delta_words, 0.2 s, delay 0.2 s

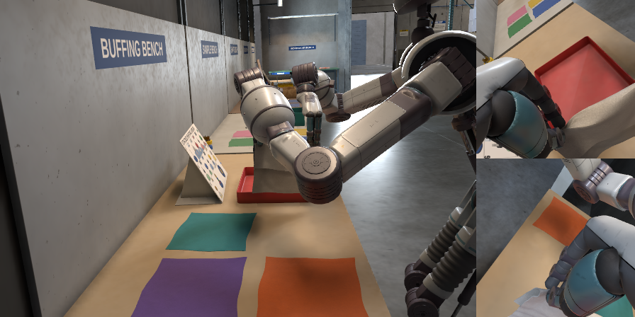R 253 315 1483, 0 100 0, -10 0 -99, 0, tips 21 51 152, 29 67 154, 6 66 153. L 62 316 1501, 0 100 0, -10 0 -99, 0, tips 22 -51 151, 29 -70 154, 6 -68 152. Base. Camera 586, -1 24 97, 100 5 0

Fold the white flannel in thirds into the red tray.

R left 11 up 1 away 46 tipaway 0t503514495i500489496m500499499 L left 11 up 1 away 45 tipaway 0t501490496i500508497m500502499 B500500500
